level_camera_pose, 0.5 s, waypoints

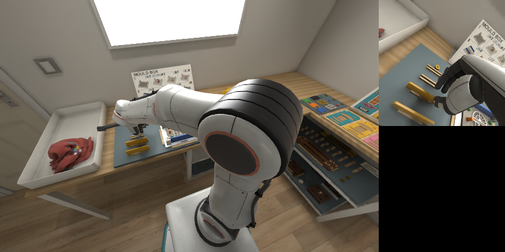R -276 566 464, 1 100 0, -33 0 94, 17, tips 22 47 177, 33 86 178, 9 86 178, -14 57 93, -31 56 85. Base. Camera 669, 0 73 68, 100 0 0
R431642366501600500467500594017t500500500i500500500m500500500r500500500l500500500 B500500500

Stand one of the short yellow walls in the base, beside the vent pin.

R430652366501600500467500594017t500501500r500500499
